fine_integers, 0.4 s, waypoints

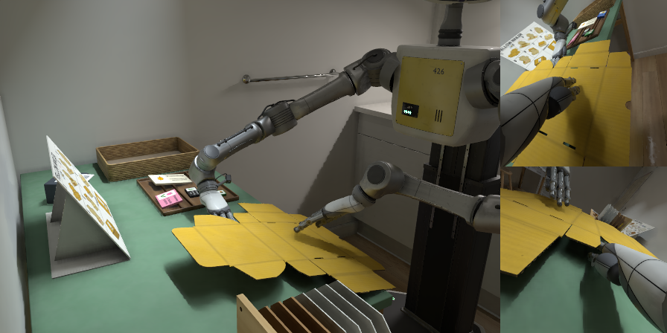R 720 -196 773, 2 21 -98, 9 97 21, 39, tips 30 105 101, 29 155 104, 5 165 110, -19 156 105. L 485 46 822, 0 -1 -100, -67 74 -1, 36, tips 30 -105 101, 28 -152 108, 5 -162 115, -19 -156 105. Base. Camera 1198 840 1396, -46 -83 -33, -88 48 0
72043,-19564,77281,1420,31115,3303,3901,3049,10483,10090,2884,15501,10426,516,16508,11005,-1872,15620,10544,48494,4572,82237,-11243,29333,-168,3592,3050,-10487,10084,2822,-15235,10812,482,-16164,11535,-1874,-15623,10518,0,0,0

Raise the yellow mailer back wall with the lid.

71992,-19549,77341,1419,31116,3307,3881,3072,10492,10107,2885,15499,10427,528,16383,11219,-1871,15623,10540,49199,3911,77246,-11629,29027,-473,3694,3072,-10495,10104,2856,-15524,10409,475,-16536,11056,-1872,-15619,10523,-8,0,-3
